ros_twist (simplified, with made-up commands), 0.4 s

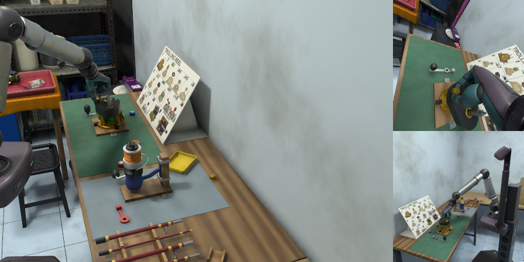R 324 439 126, 0 -1 -100, 28 96 -1, 7, tips 15 31 125, 15 63 126, 7 43 74, -10 40 66, -22 39 60. Base. Camera 639 -1053 794, 5 88 -48, 100 -5 3

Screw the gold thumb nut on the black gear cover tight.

twist: {linear: {x: -0.001, y: 0.000, z: -0.002}, angular: {x: 0.00, y: 0.00, z: -0.28}}
gripper: {position: 0.000}
thumb: {thumb_x: 0.003, thumb_y: 0.041, thumb_z: -0.016}
index: {index_x: 0.007, index_y: -0.037, index_z: -0.017}
middle: {middle_x: 0.000, middle_y: 0.000, middle_z: -0.013}
ring: {ring_x: 0.000, ring_y: 0.000, ring_z: -0.010}
little: {little_x: 0.002, little_y: 0.001, little_z: -0.011}
cmd_vel: {linear: {x: 0.000, y: 0.000}, angular: {z: 0.000}}
